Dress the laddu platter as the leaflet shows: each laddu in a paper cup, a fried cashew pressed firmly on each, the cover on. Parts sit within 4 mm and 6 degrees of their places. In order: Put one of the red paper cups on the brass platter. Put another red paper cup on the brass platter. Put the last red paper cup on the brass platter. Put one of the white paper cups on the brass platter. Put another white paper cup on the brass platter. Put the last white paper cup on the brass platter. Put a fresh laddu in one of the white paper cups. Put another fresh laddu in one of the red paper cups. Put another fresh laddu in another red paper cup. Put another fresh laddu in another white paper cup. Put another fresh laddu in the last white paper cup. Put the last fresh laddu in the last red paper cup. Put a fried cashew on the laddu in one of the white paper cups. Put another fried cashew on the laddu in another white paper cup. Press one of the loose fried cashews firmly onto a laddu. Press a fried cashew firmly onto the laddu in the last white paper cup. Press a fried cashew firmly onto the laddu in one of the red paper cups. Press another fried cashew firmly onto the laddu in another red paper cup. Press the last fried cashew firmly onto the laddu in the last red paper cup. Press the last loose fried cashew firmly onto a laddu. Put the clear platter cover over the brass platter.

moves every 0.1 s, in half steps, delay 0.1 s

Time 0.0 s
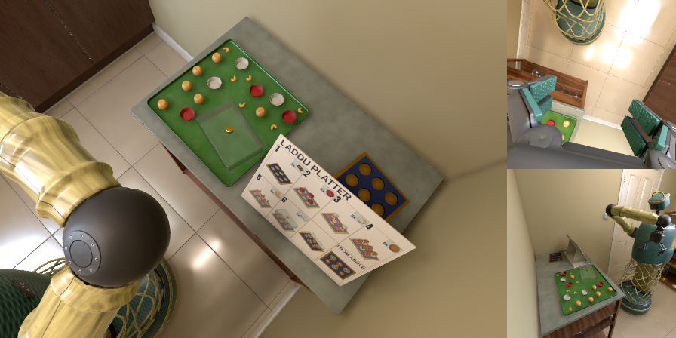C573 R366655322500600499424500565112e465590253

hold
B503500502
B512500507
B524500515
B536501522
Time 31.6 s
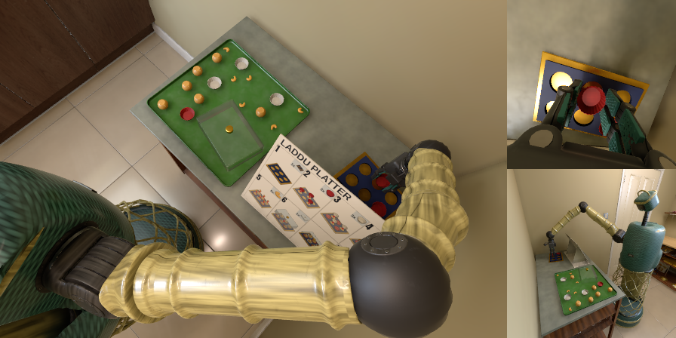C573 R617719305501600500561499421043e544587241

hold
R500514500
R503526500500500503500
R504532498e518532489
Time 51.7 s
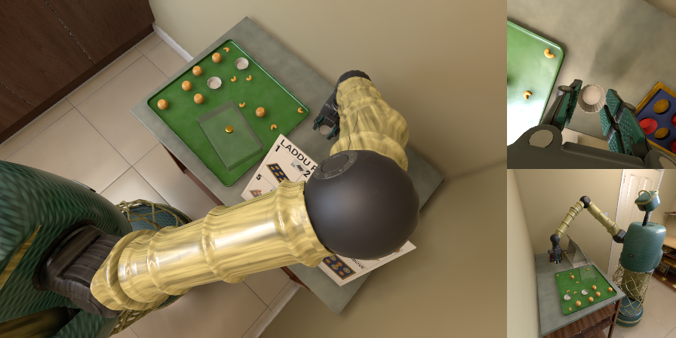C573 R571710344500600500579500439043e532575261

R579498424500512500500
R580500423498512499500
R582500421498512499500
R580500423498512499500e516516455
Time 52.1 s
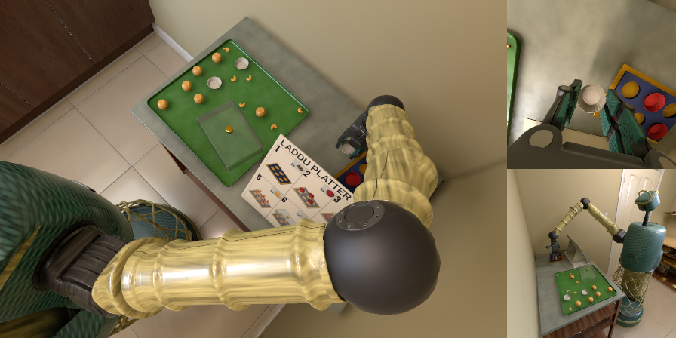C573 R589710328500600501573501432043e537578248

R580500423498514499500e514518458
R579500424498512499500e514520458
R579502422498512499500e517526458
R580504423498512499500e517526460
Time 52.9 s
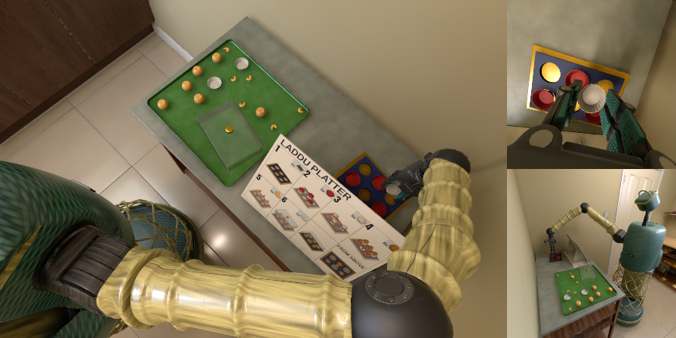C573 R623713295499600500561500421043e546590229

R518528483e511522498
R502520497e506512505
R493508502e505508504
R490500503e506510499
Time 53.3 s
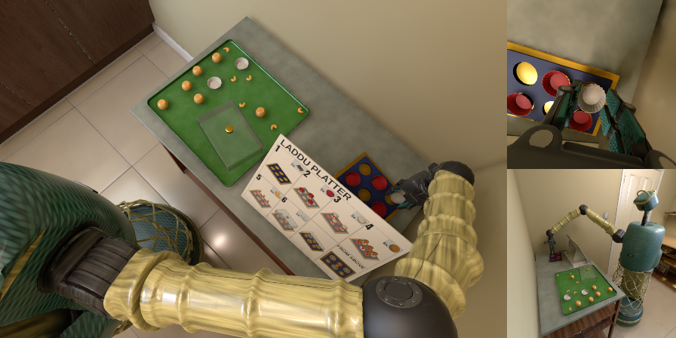C573 R628720291499600500561500421043e548595228

Re507512498
hold
R491494506501500498500
hold
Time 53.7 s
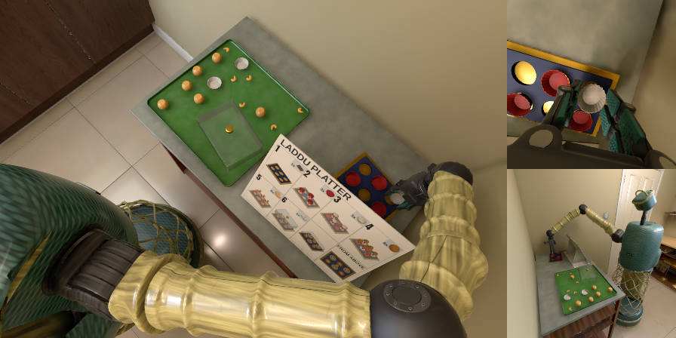C573 R628720291500600500561500421043e547592228

hold
hold
hold
R498502503
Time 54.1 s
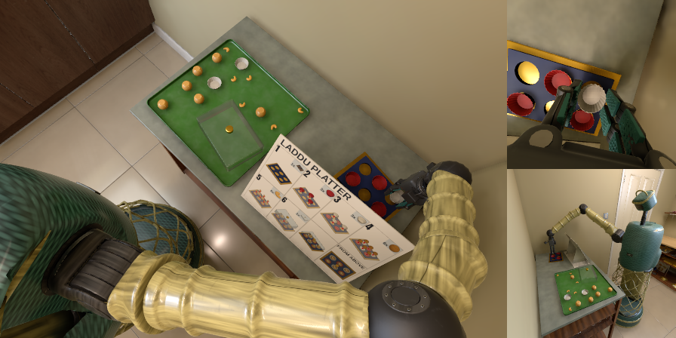C573 R627719292500600500561500421043e546592228

R498504503
hold
hold
hold
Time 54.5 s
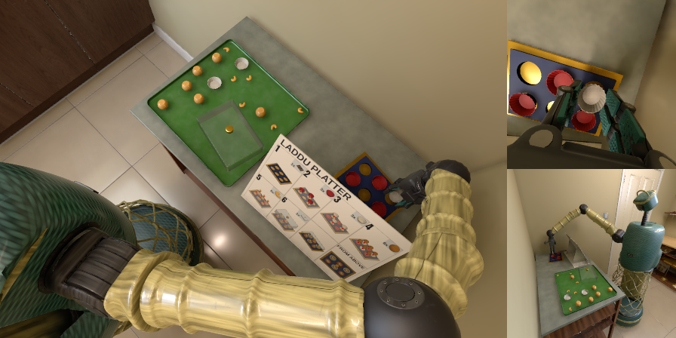C573 R626719292500600500561500421043e547593228

R502516497
R502528497
R502532497
R502528497
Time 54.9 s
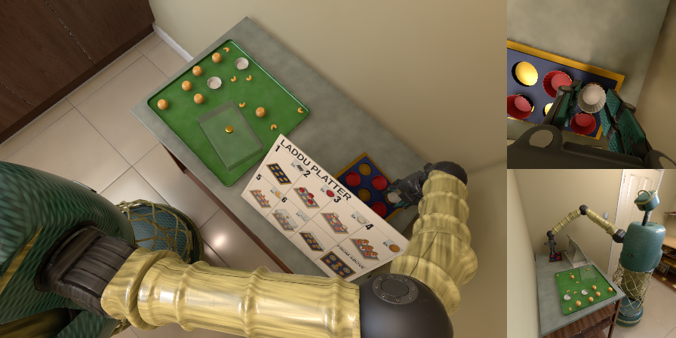C573 R626722292500600500561500421043e549596228

R501520498
R500512500
hold
hold
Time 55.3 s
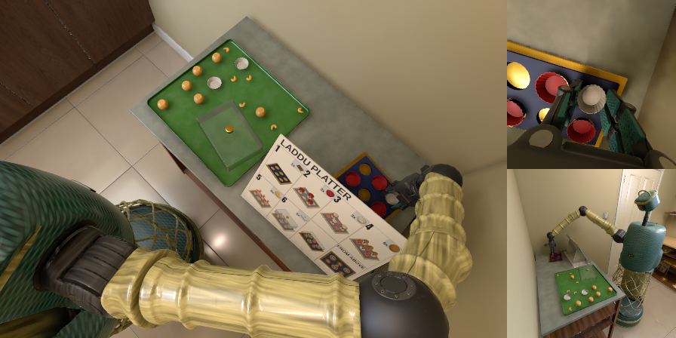C573 R627726292500600500561500421043e550599228

R498502499500500500507
hold
hold
hold
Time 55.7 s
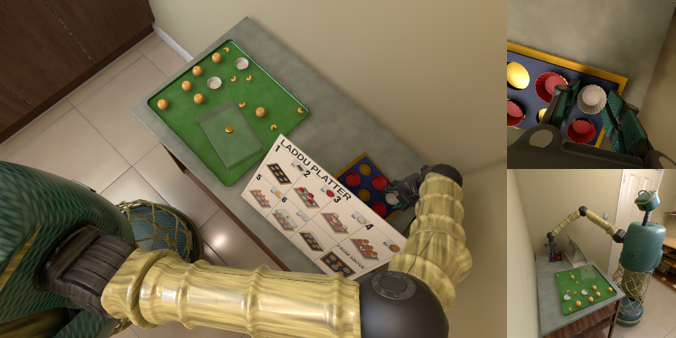C573 R627726292500600500561500421050e550599228

R497498500
R497486500
R496472502500500500510e492484501
R481452518e482468507
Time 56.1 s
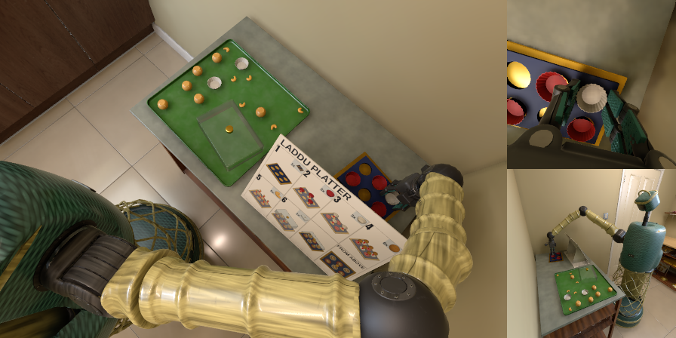C573 R627725292500600500561500421050e550599228

R461440538e476456512
R437444558500498500500e476454522
R420456573500494500500
R410468583498492499500
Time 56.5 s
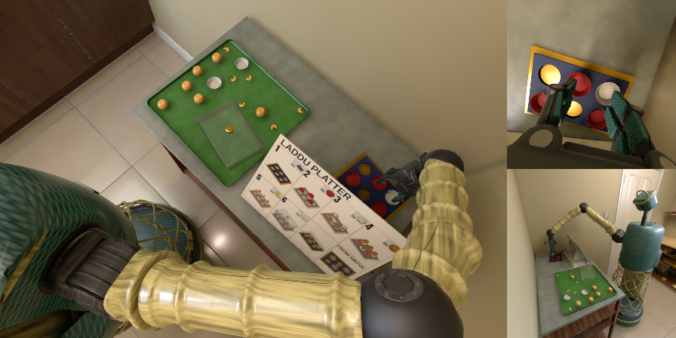C573 R619715300500600501562501421060e545589231

R411480586498490499500
R411488586500486500500e496494542
R413494582500486500500
R419498582502486501500
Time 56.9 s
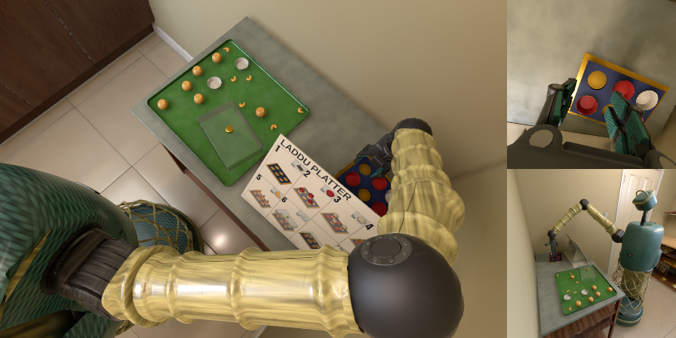C573 R600711318501600500568499427060e539580241

R423502580502486501500
R428504576502488501500e496504545
R430508573500488503500e492500551
R432510574502486504500e488496553
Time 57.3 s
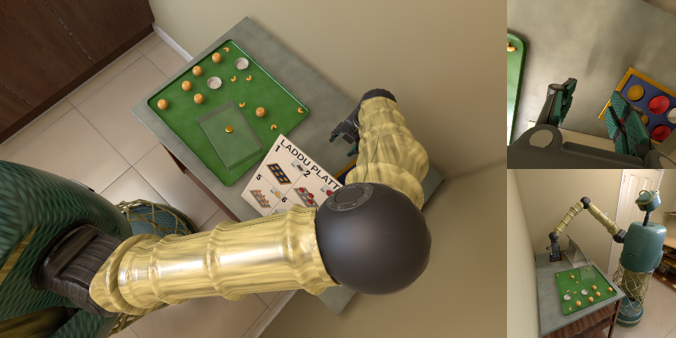C573 R582710336501600499575499434060e536577252

R428504576502486501500
R417496580502486501500
R412494581500486500500
R417498578500488500500e474494561
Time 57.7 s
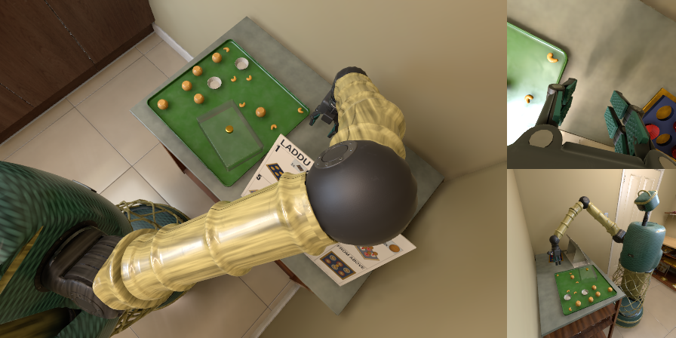C573 R564712354500600500582500443060e531576268

R421498578502488501500e472494564
R424502578502486501500
R421500578502486501500
R418498579502486501500
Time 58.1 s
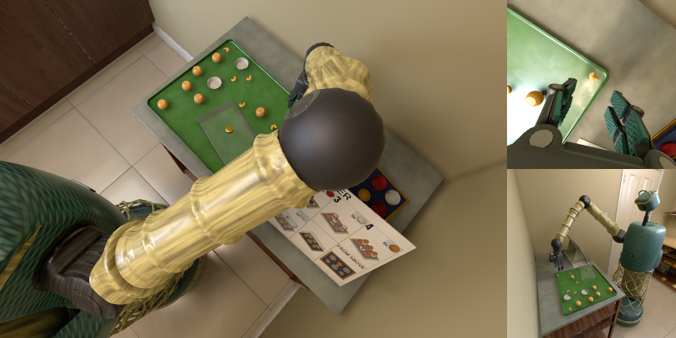C573 R549712369500600500587500451060e526575279

R418496579503488500500e466502562
R420498580501488498500e461502566
R420500580500486500500e464508565
R420500580502486501500e470512560
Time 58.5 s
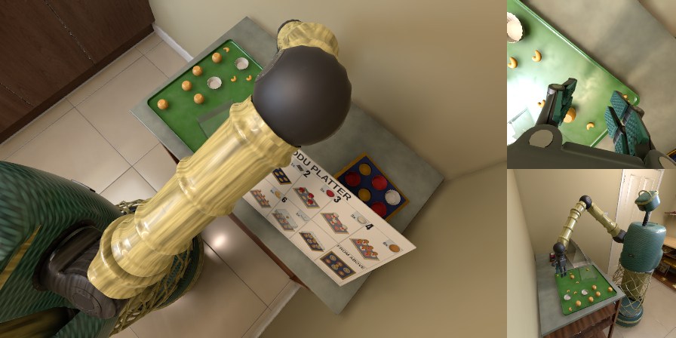C573 R529711388501600500592499461060e517576297

R420500577502488501500e487526550
R420500577502488501500e487530550
R421506578502488501500
R421510578500490500500
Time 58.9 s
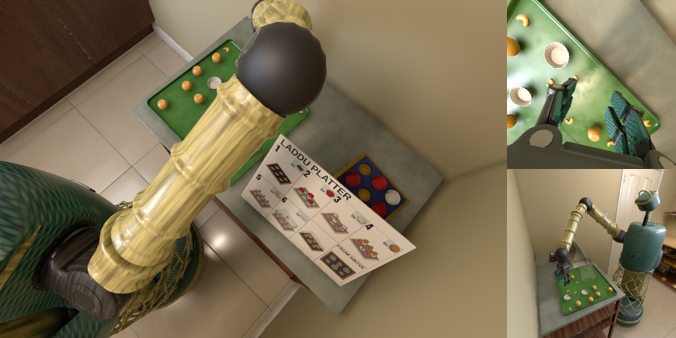C573 R514712403500600500595500468060e513580306

R424514575500494500500
R441524558
R461532538
R481530518
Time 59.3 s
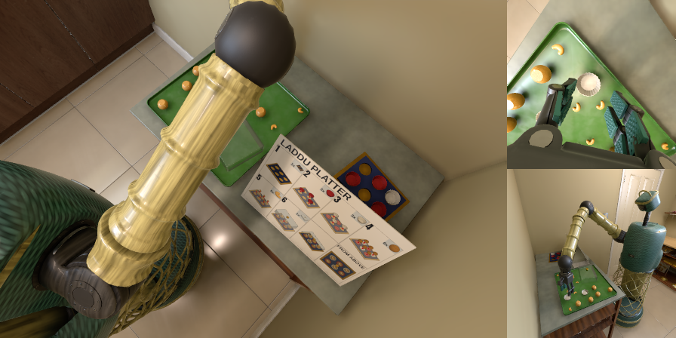C573 R500716417500600499596500472060e506586319

R494522505e493508512
R500512500
R500508500
hold
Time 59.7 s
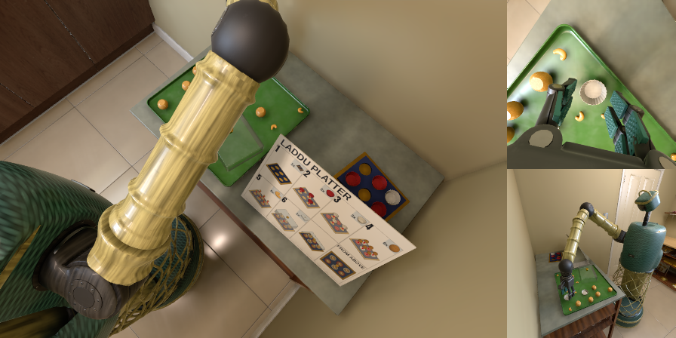C573 R498720419500600500596500472060e504589323

hold
hold
hold
hold
R501498498
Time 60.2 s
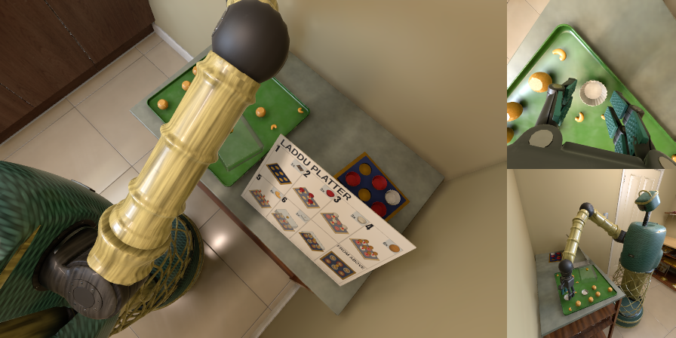C573 R498721419500600500596500472060e504589324

R502498497
hold
hold
R498500499
hold
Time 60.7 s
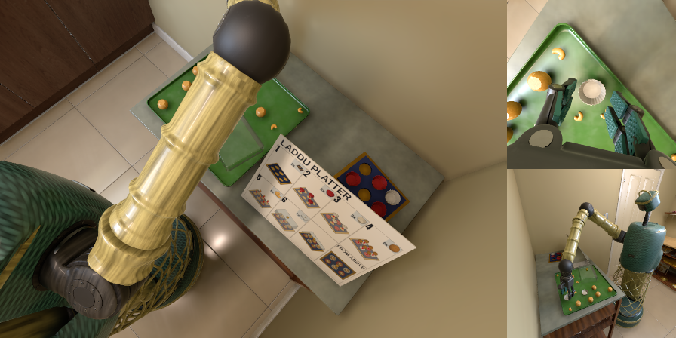C573 R499721418500600500596500472060e504589323

R500504500
R502514504
R504522505
R502524504
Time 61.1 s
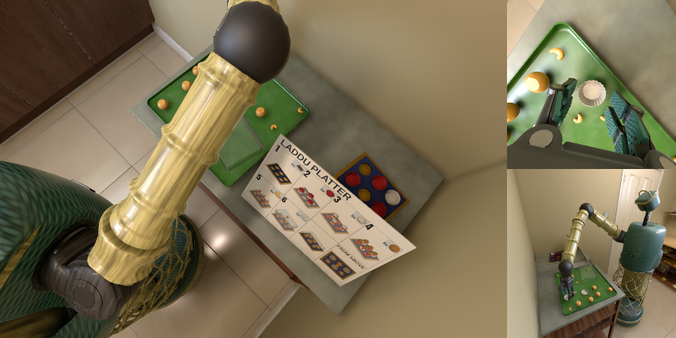C573 R499723419500600500596500472060e504590324

R500518503
R500512500
R500506500
hold
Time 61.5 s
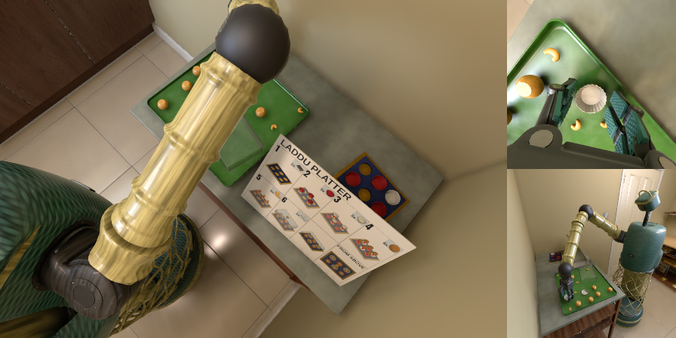C573 R499726419500600500596500472060e505593325

hold
hold
R498500499500500500482
hold
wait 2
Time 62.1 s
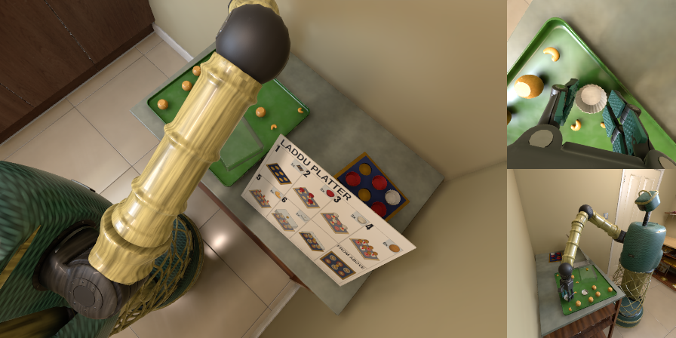C573 R499726419500600500596500472047e505593325

hold
hold
R500492500
R500480500
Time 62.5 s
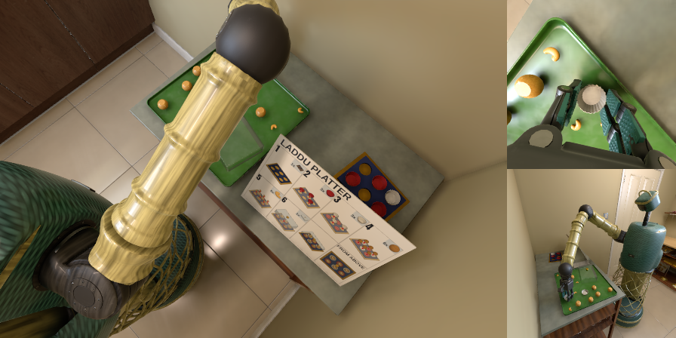C573 R499726419500600500596500472044e505592325

R506462492
R518444476e508462463
R535440456e518454446
R554450435500504500500e530456433
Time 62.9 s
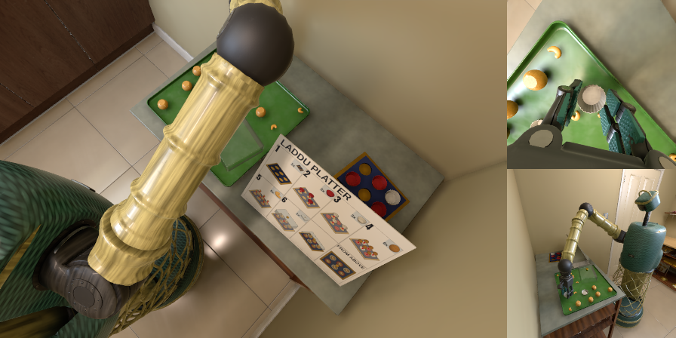C573 R501719417500600500596500472043e506588321

R566466422500508500500e538464426
R568480419500510500500e538470426
R570488417500512500500e536476429
R570492417497514500500e534480431
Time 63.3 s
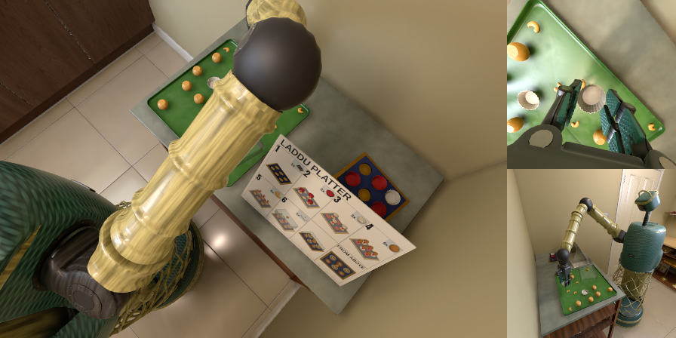C573 R514711402500600501594500467043e513579305

R571496416497514500500e533484432
R570500417500514500500e532486434
R570500417500514500500e530488433
R569500414498516499500
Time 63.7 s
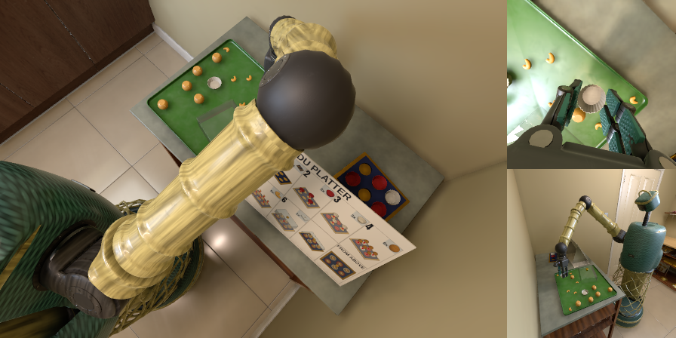C573 R530710384500600501591501458043e521575290

R569500414498516499500
R570500417498514499500
R570500417497514500500e523498432
R571500416497514500500e520498433
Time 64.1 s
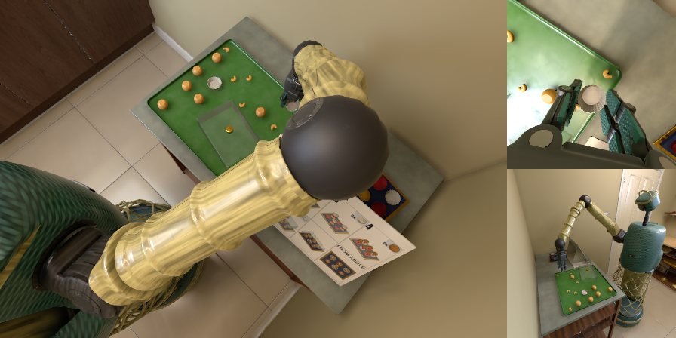C573 R545710365500600501585501448043e527574275

R571498416498514499500e520498433
R571498416498514499500e518500433
R570500417500514500500e516502435
R570500417500514500500
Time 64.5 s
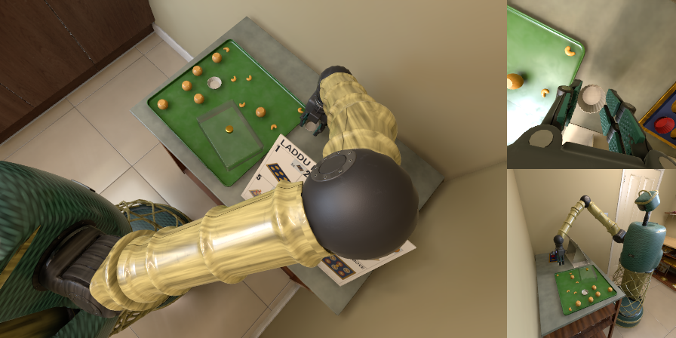C573 R560710347500600501579501439043e532574259

R570498417498514499500
R570500417498516499500
R570500417498516499500
R570500417498514499500e508508446
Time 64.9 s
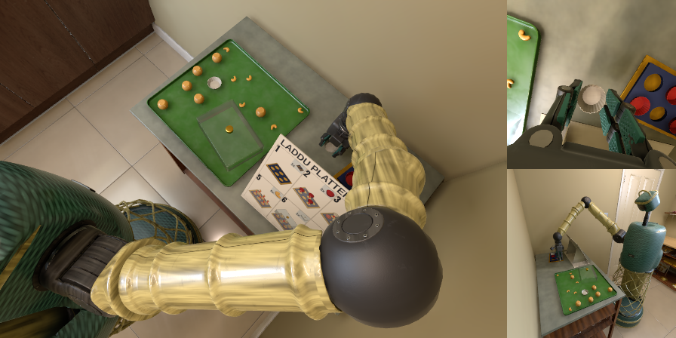C573 R577710327499600501571501429043e537577240

R571502416498514499500e506510449
R570504417498514499500e507514450
R570508417498512499500e512518451
R567512420498508499500e512520454
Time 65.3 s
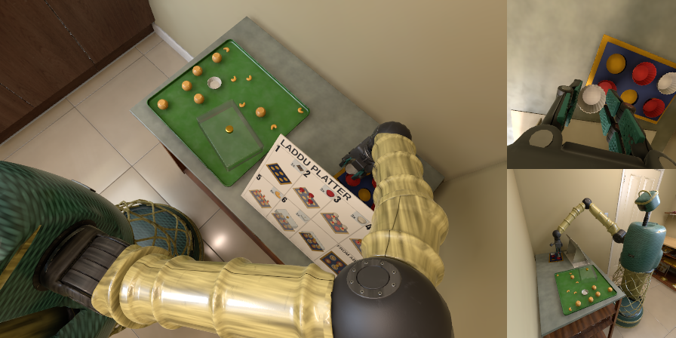C573 R591711311500600501564501423043e538579231

R556520432e514524465
R542528451
R523528472
R507524490
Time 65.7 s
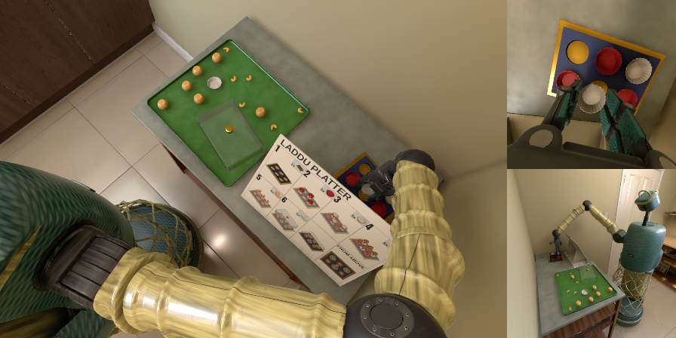C573 R603715296499600501561501421043e541585223

R498516499
R496508502
hold
hold
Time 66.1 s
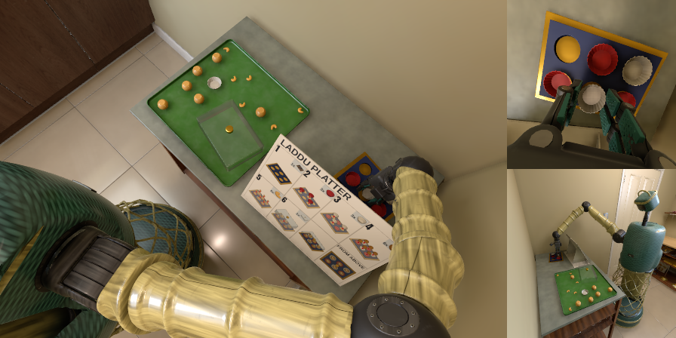C573 R605720295500600500561501421043e543587223

hold
hold
hold
hold
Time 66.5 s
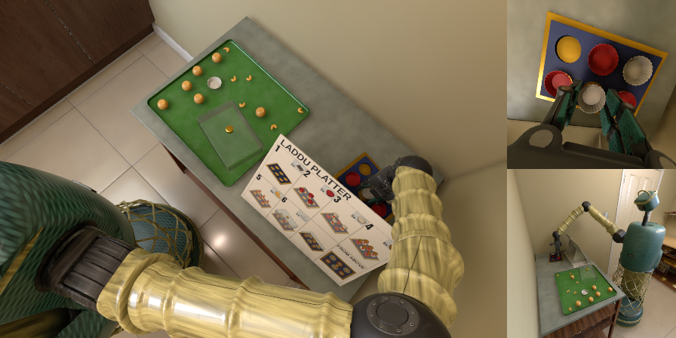C573 R604720295500600500561500421043e542586223

R500512497
R501524496
R502528497
R501524498
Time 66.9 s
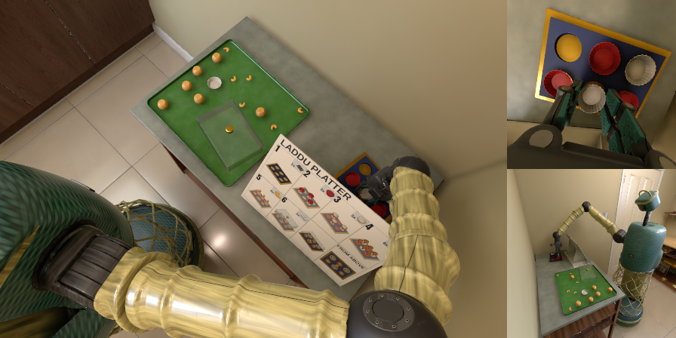C573 R604722295500600500561500421043e544588223

R497514500
R496506502
hold
hold
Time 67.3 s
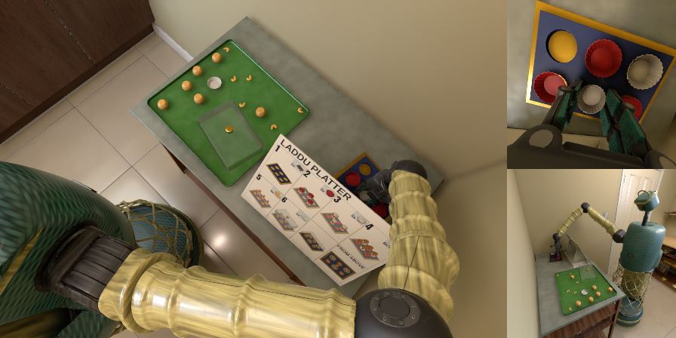C573 R605726294500600500561500421043e545590224

hold
hold
hold
hold
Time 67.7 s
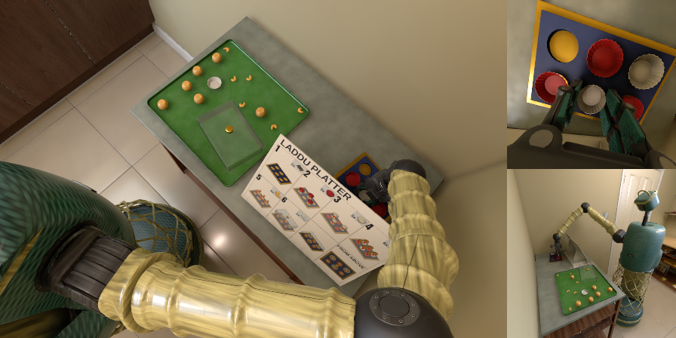C573 R604726295500600500561500421043e544589224

R500502500500500500507
hold
hold
hold
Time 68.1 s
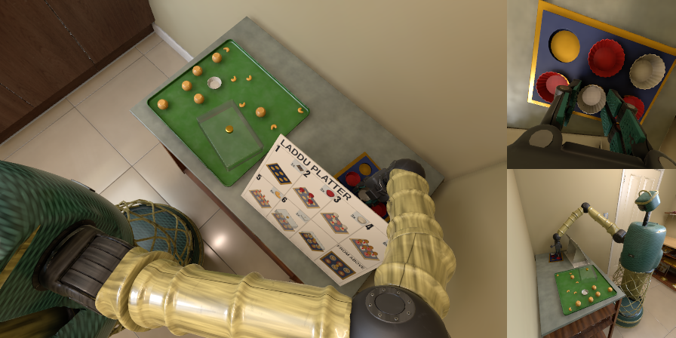C573 R604726295500600500561500421050e545590224

R497490500
R497478500
R487462508500500500510
R469444522e476462505
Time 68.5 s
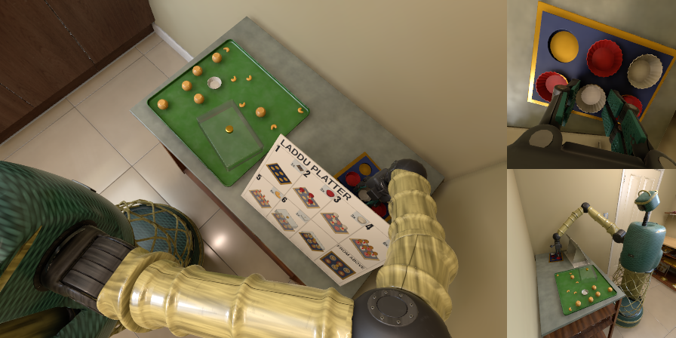C573 R604724295500600500561500421050e544589224

R446442542500498500500e471454518
R427454558500494500500
R411468568500490500500
R407478570498486499500
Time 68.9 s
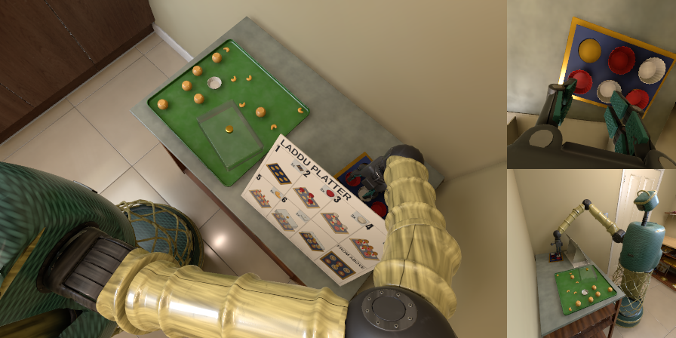C573 R595714302500600501563501422060e538580227

R410488570500482500500e487482540
R413494570500482500500
R415500566502482501500
R419502564500480503500
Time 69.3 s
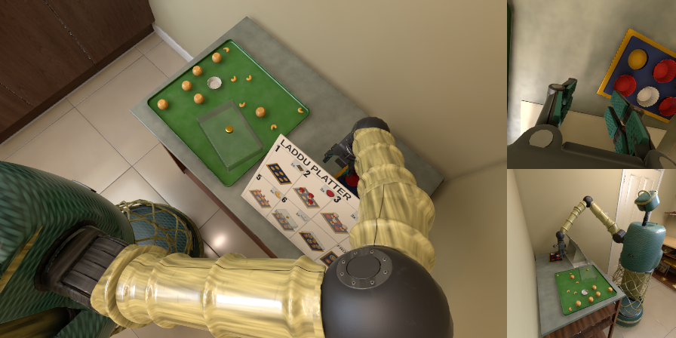C573 R575711318501600500572499430060e533573237

R419506564500480503500
R414500568502482501500e485486556
R409496572502482501500e481484558
R407496570500480500500
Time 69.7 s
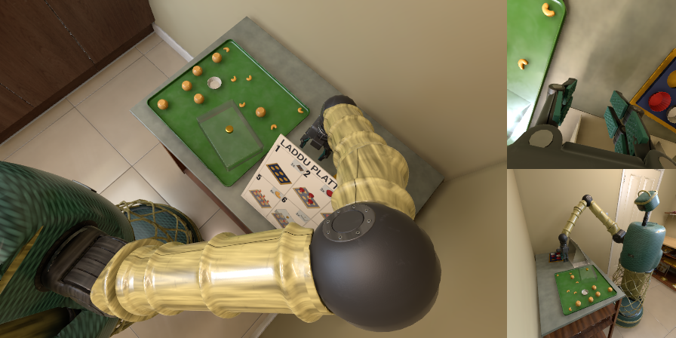C573 R555711333500600500582500442060e529569252

R410498570500480500500
R414500568502482501500
R414502568502482501500e479496562
R413498570502480501500e475496564
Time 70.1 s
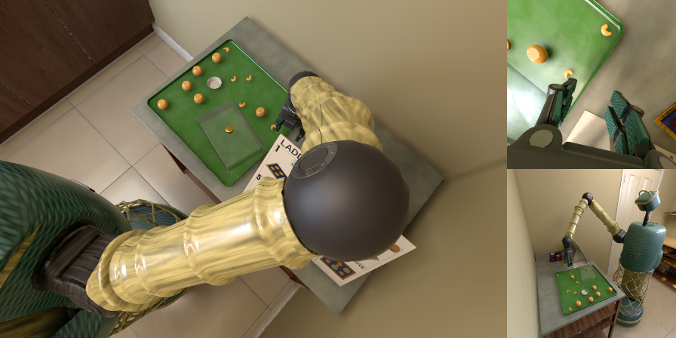C573 R538711347501600499588499453060e526568262

R410496570502480501500e475498564
R413498570502480501500e473500562
R417500568502482501500e472502564
R414500568502482501500e471504566
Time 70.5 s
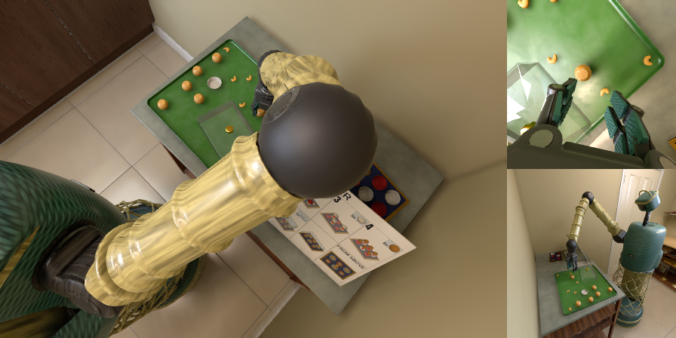C573 R519711362501600500594499467060e519567277

R410498570502482501500e469506564
R411500568500480500500e466510565
R413500570500480500500e466512565
R414502571502482501500e465512566
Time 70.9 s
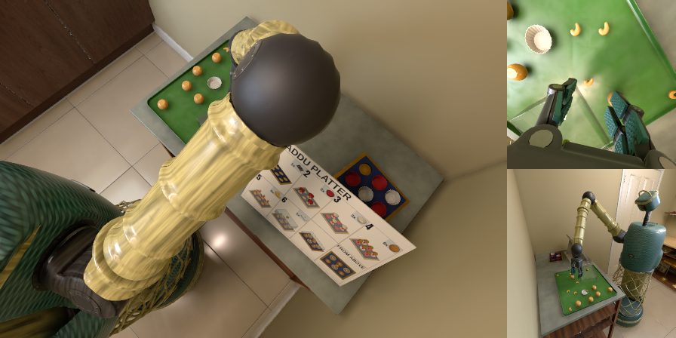C573 R500711376501600500598499480060e511568292

R414508568502486501500e462514567
R415512566502490501500e458518569
R427520558502494501500e460520563
R448528543e469522552
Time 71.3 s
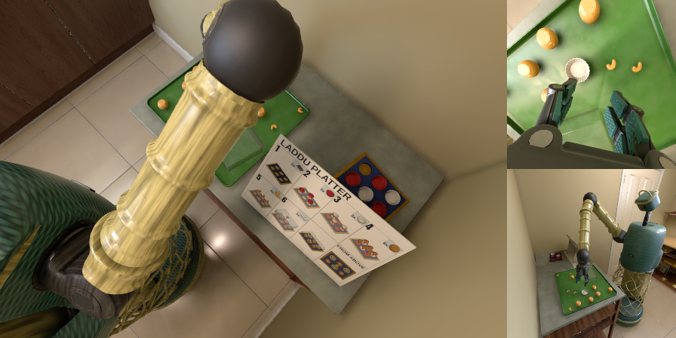C573 R479713393500600500600500492060e500572310

R469530524e481520538
R488526509e493514522
R499518502e500510510
R501512498e502508504
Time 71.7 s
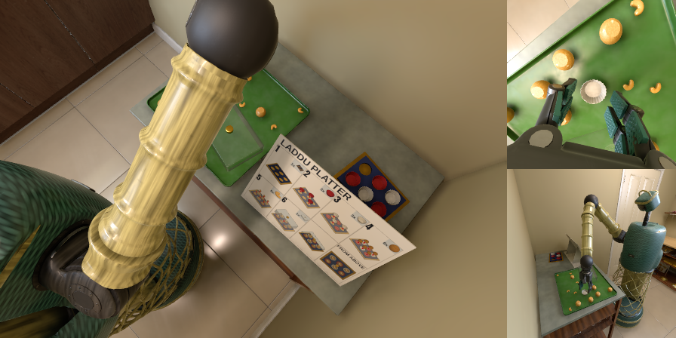C573 R474719397500600500600500492060e498575316

Re500502503
R500502500
hold
hold
